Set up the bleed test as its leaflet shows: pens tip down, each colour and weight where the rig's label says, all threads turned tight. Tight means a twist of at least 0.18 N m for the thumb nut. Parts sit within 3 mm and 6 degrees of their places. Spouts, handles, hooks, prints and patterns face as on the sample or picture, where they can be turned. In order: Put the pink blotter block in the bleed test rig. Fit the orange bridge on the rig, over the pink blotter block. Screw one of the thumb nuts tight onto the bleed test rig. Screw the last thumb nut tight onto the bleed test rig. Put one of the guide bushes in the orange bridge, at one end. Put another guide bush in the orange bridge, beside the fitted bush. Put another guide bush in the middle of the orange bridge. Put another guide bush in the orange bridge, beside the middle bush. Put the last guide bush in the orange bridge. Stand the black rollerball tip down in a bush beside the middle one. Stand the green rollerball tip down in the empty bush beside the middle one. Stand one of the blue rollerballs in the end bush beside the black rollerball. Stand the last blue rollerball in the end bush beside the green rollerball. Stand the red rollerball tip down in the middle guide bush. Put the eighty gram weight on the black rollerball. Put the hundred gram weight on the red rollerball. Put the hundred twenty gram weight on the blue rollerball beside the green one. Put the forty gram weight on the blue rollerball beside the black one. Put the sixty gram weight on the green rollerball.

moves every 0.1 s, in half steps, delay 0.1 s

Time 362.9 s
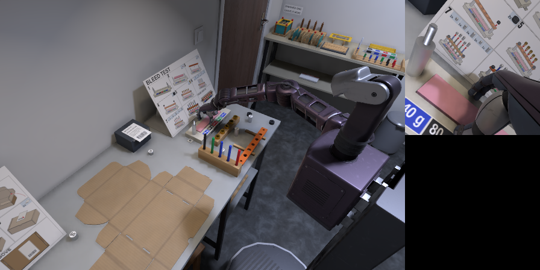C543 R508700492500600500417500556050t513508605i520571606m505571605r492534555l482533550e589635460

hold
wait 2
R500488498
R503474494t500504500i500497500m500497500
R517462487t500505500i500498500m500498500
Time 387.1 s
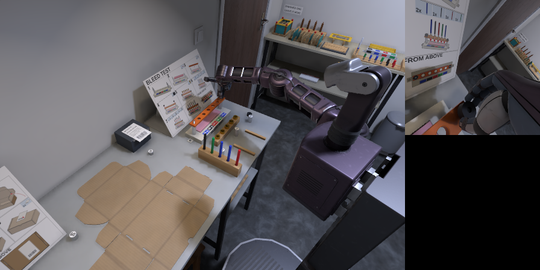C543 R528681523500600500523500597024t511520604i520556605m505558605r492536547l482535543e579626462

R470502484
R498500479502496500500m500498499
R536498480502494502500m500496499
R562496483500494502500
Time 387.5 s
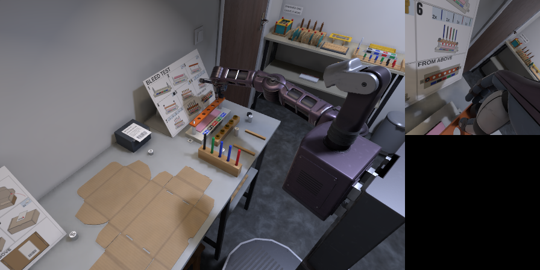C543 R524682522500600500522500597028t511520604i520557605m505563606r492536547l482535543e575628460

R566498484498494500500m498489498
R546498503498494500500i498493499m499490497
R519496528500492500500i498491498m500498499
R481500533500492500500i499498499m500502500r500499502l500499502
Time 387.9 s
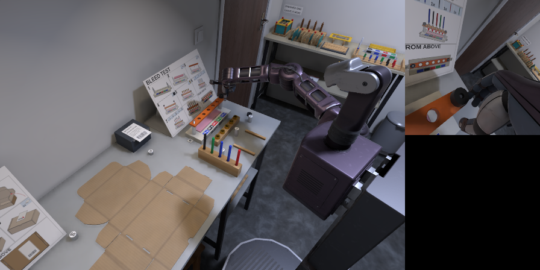C543 R535682521500600500518500598025t511520604i520559605m505556604r492536547l482535543e590621467

R455502522500492498500t501500500i500502500m500504501r500499503l500498503
R441500509500494500500r500497504l500498505
R441496499502492500500t506502501r500499505
R455498479502492500500t511508501l501500503
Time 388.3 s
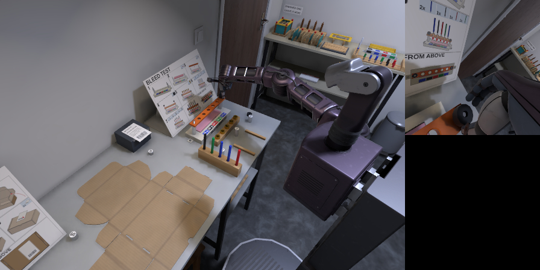C543 R529682526500600499512501599033t504513604i519558605m505558605r492534550l482533546e581627463

R483500462500494500500t506507500
R521498465500494502500t501502500r500500502
R549496479500492500500l500500501
R563498490500492500500m500498500r500500502
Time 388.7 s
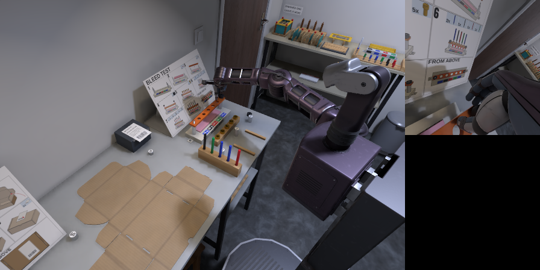C543 R524682521500600500507500600027t514520605i520558605m505561605r492534554l482533549e581625464

R564500494500494500500m499492499r500500501
R544500513500494500500m500492499
R514498531500494500500i499492500m500498500
R476498530498492500500i500498500
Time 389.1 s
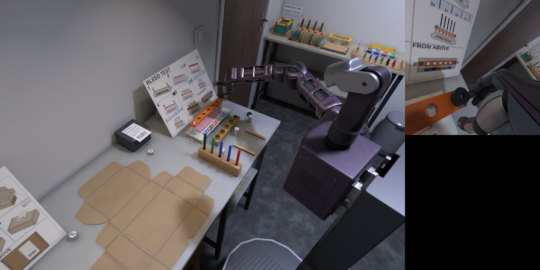C543 R535682522499600500502500600027t513520605i520560605m505559605r492534555l482533550e595621469

R451500513498492498500m500501500
R441498501500492498500i500501500m500501500
R441498491502492500500
R458500474502494502500t509508500
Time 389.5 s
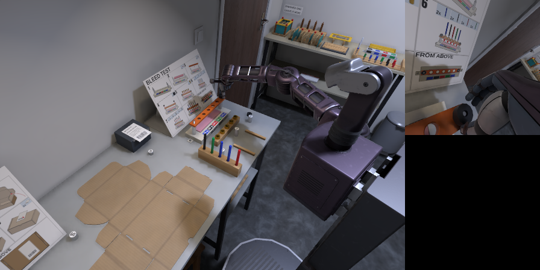C543 R529682526501600499496501600033t505513605i520558605m505559605r492534555l482533550e585626466

R488502459502494500500t505507499
R526498468502494500500t501502500
R552496485500492500500t499500500
R563498500500492500500t499499500e567474523
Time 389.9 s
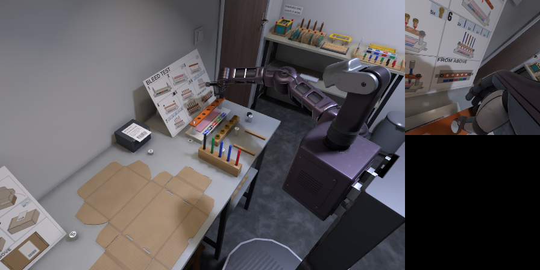C543 R524682520500600500491500600026t514521604i520559605m506561606r492534555l482533550e587623466

R562498506498494500500m498491498e560482518
R541498520498494500500m499491498
R510498534500494500500i498492499m500498499
R473500525500494500500i499497499m500501500
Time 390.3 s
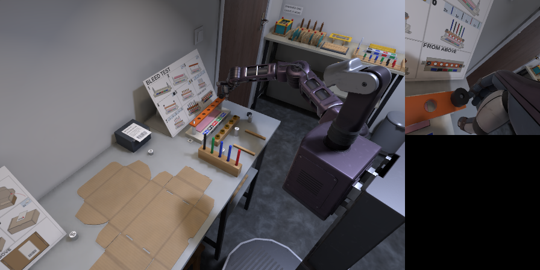C543 R535682523500600500486500599027t513520604i520561606m505558605r492534555l482533550e598620470

R448502504500492500500i500499500
R439500488500492500500i500501500
R443496481502492500500
R461498468502492500500t509507500
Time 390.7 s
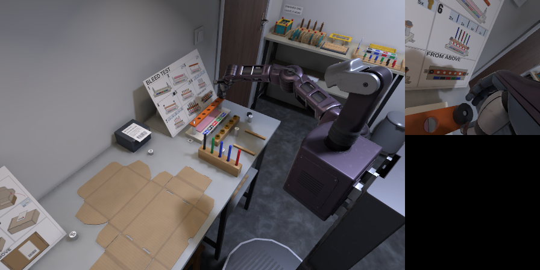C543 R528682525500600499481501598032t505514604i520558605m505559605r492534555l482533550e589624467

R493500460500494500500
R532498472500494500500t501501500
R552498492500492500500t499500500
R561498510500492500500
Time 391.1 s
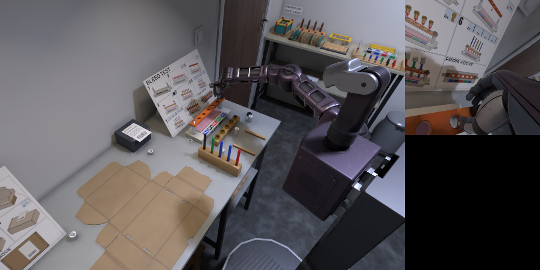C543 R525682519500600500476500597027t514520604i520559605m506561606r492534555l482533550e591622468

R560500516500494500500m498491498
R539500528500494500500i499494499m499490498
R505498536500494500500i499491499m500497499
R467500522500494498500i500497500
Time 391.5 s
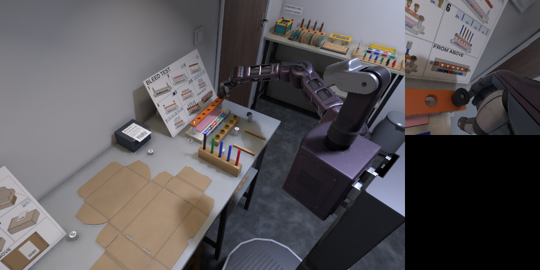C543 R535682523499600500471500596027t513520604i520561605m505559605r492534555l482533550e601621471

R447502498500494498500m500501500
R441498480500492500500i500501500m500501501
R444496471500492502500m500501501
R467498461502492500500t509507500
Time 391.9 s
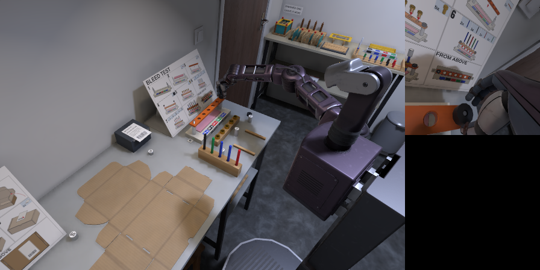C543 R528682525500600499466501594032t505513604i520558605m505558605r492534555l482533550e592624468

R500500457502494500500t505506500
R535498476500494500500t501502500
R553496502500492500500t499500500
R559498520500492500500
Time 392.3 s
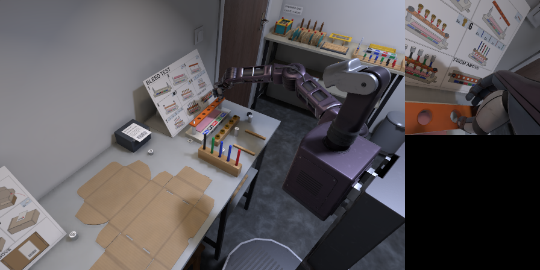C543 R525682519500600500461500592027t514520605i520559605m506561606r492534555l482533550e595622469

R558500525500494500500m498492498e545494511
R534500533498494500500m499490498
R499498536500494500500i498491499m500497499
R464500516500494498500i499497500m500500499
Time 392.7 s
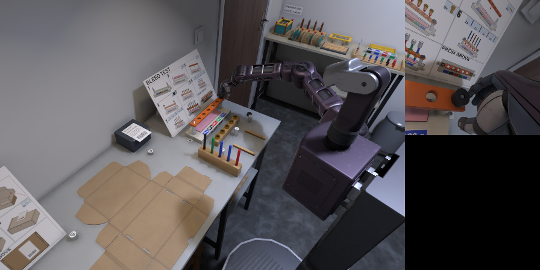C543 R535682524499600500456500590028t513520605i520561605m505559605r492534555l482533550e603621471

R447502490500492498500m500501500
R444500473500492500500i500501500
R450498464502492502500t505502500m500501501
R473498458502494500500t509507500
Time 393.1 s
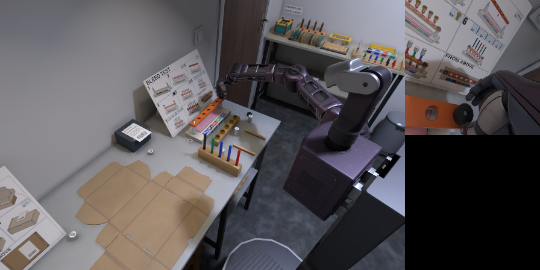C543 R528683525500600499452501588032t505513604i520558605m505559605r492534555l482533550e595624469

R506498458500494500500
R538498481500496500500t501502500
R551496508
R554500525t499500500
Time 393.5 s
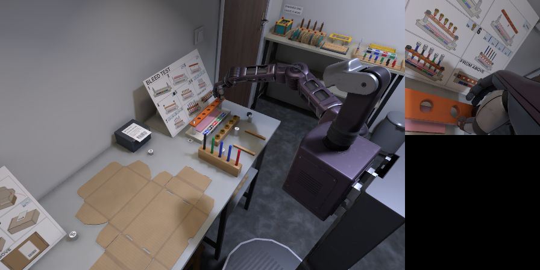C543 R526682518500600500448500585027t514520604i520559605m506561606r492534555l482533550e599622470

R554500529m498491498
R541500518m499490498
Ri498491499m500496499
Ri499495500m500500499
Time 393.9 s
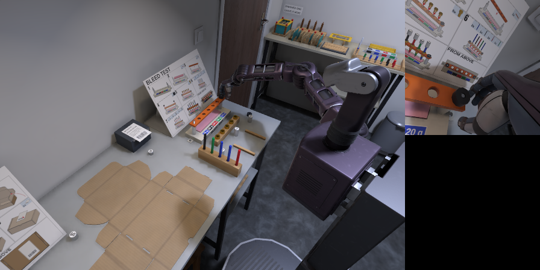C543 R536683524500600500448500585028t513520604i520562605m505559605r492534555l482533550e606622472

Ri500499500m500502500
R498500498
R495500507
R483498525i501502500
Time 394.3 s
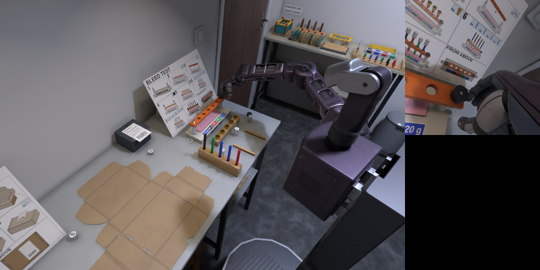C543 R536683524500600500448500585026t513520604i519558605m505559605r492534555l482533550e606622472

R469498523
R458500498500498500500
R450498474
R448496465
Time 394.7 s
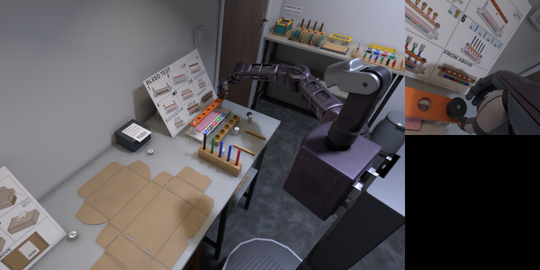C543 R531683527500600500448501585028t511519604i520560605m505559605r492534555l482533550e598625470

R459496460502498500500t507504500i500499500
R488498455502496500500t508508500
R524500468t503503500
R547498497t500501500
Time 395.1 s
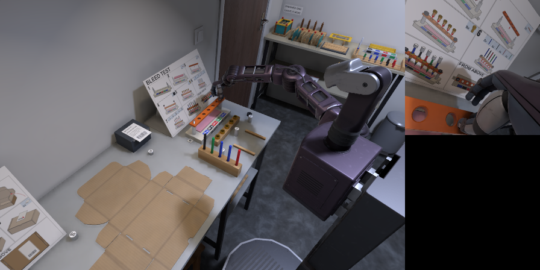C543 R523683520500600501446500584027t513519605i520559605m505559605r492534555l482533550e595623469

R553498520498498500500t499499500
R557500531498498500500m499495499e539496508
R540502534i499499500m498490498e518504503
R512500541500500498500i497493500m499492499
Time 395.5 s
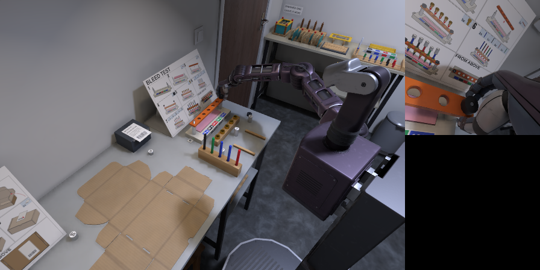C543 R531682522499600500444500583032t513520605i522566606m506564606r492534555l482533550e604622471

R477498526500498498500i498493499m500498500
R454500495i500498500m500501500
R446500471502498500500
R450498464502498500500i500501500
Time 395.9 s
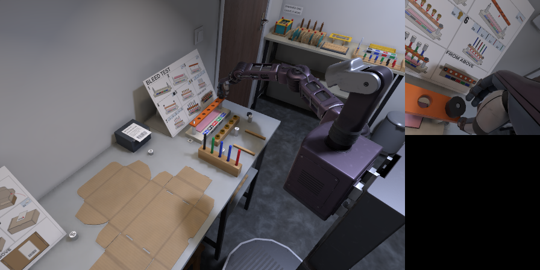C543 R530683527500600499443501582026t512519605i520558605m505558605r492534555l482533550e598625470

R463496458500496502500t507505500i500501500
R492498456t507508500
R526498470500498500500t502504500
R547498497t500501500
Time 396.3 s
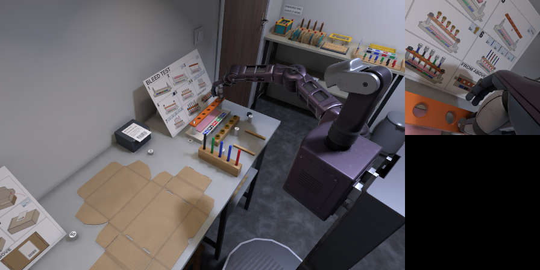C543 R524683520500600500442500581027t513519605i520559605m505559605r492534555l482533550e596623469

R551498522500498500500
R554500535500498500500t499499500
R540500538m499490498
R511500541500500498500i498492499m500493499
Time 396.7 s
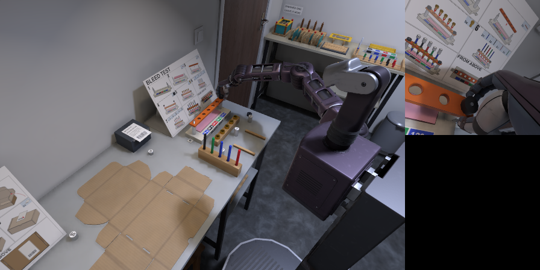C543 R532682522499600500440500580032t513520605i522566606m505563606r492534555l482533550e604622472

R475500524500498498500m500499500
R452500493i500499500
R449498470500498500500
R453496460
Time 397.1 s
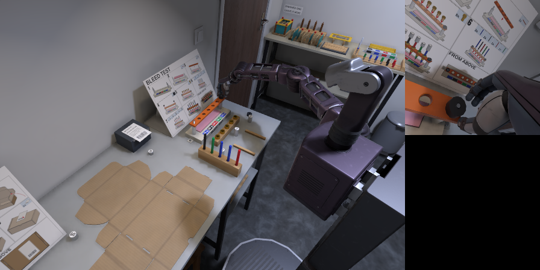C543 R530683527500600499439501580027t511519605i520558605m505558605r492534555l482533550e598626470

R466496457502496502500t507505500
R493498454t507508499
R528500471500498500500t502503500e543474510
R547498501500498500500
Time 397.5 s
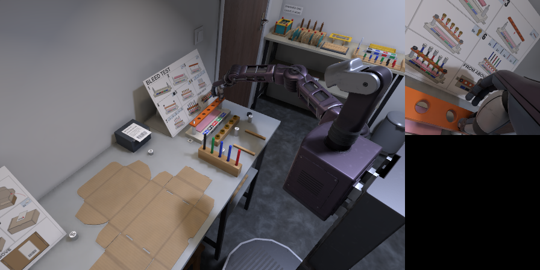C543 R524683519500600500438500578027t513519605i520559605m505559605r492534555l482533550e597623470

R548498526t499499500
R554500539500500500500
R539500540498500500500m498491498
R512500543500498498500m499492498
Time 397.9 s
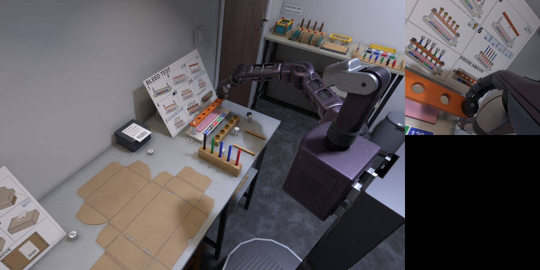C543 R531683522499600500436499577032t513520604i522565606m506565606r492534555l482533550e604622471

R475498524i498494499m500498500
R453500491500498500500m500501500
R450498466500498500500i500499500
R453498458i500501500
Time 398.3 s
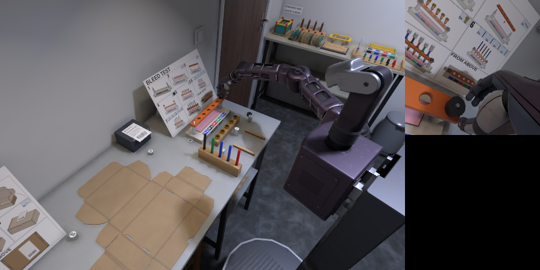C543 R530683527500600500435500576027t512519604i519558605m505558605r492534555l482533550e598626470

R468496455502498500500t508504500
R495496452502498500500t509508500
R525498474500498500500t503504500
R541498510t500501500
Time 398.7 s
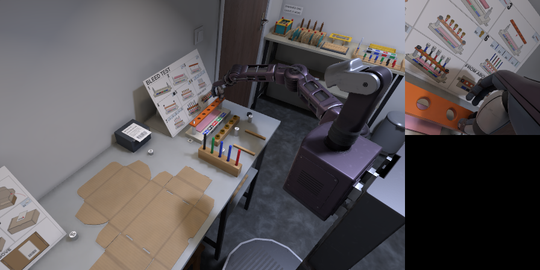C543 R524683519500600501434500575028t513519604i519559605m505559605r492534555l482533550e598623470

R531498528
R515498525t499499500
R502496511m500494499
R498496502i500499500
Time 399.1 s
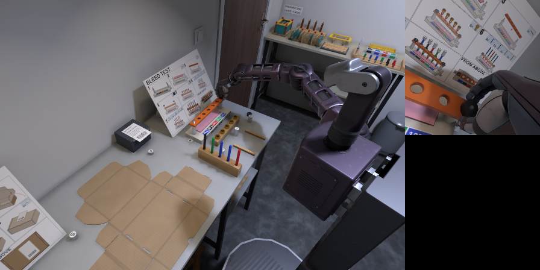C543 R530683522500600500434500575028t513520604i520560605m505562605r492534555l482533550e602623471

Rm500499500
hold
Rt499504500i500495500m500495500
hold
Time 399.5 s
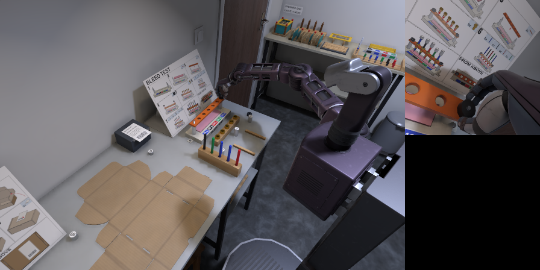C543 R529682523500600500434500575027t513520604i520560605m505559605r492534555l482533550e601624471

Rt500504500i500499500m500498500
Rt501504499i500497499m500497499
Rt502516496i499491498m499492497r500500499l500500499
Rt503526490i498485495m499486494r500500497l500500498
Rt503529488i498483495m499485493l501500498
Rt503529487i498483494m500485493l501500498
Rr500500498l501501498
Rr500500498l500500498
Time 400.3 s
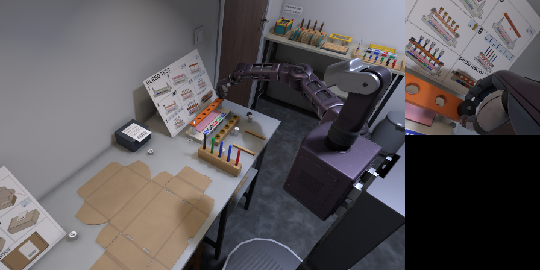C543 R529682523500600500434500575019t512524604i521556605m505556605r492534552l482533547e601624471

R499498496500512500500t504528488r500500498l500500498
R499498496500534500500
R499498496500552500500r500500498l500500498
R500498498500560500500
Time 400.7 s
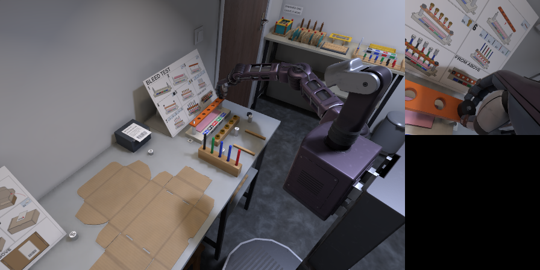C543 R529682523500600500445500584019t510524604i522556605m506556605r492534550l482534545e600623471

R500496498500562500500t508529488i496485495m498484493r500501498l500501498e458484484
R500496498500562500500
R501496496500560500500t513528488m499484493e456506483
R501498496500560500500
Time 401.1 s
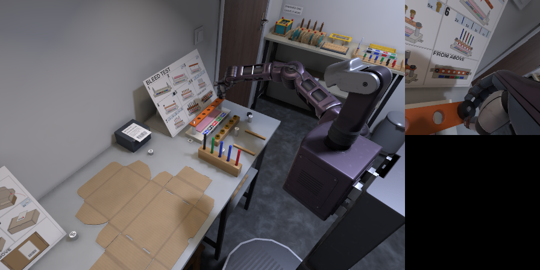C543 R529682523500600500484500599017t505525603i521555605m504555605r492534548l482534543e592620468

R501498496500548500500t515528488i497485495r499501499l500501500
R501496496500526498500t516529488i497484495m499486494
hold
Rt515528487i497483494m500490496r500501499
